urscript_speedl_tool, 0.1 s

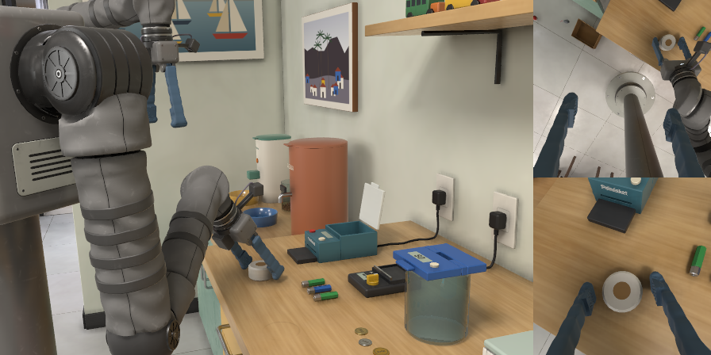R -30 429 1096, 39 81 43, 74 0 -68, 80. L -225 105 1135, 0 100 0, 60 0 -80, 124. Camera 457, -1 21 98, 100 4 0

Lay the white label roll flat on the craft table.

speedl(in_tool([0.020, 0.000, -0.028, 0.00, 0.00, 0.00]), a=5) # right
rq_move(90) # right
speedl(in_tool([0.000, 0.000, 0.000, 0.00, 0.00, 0.00]), a=5) # left
rq_move(0) # left
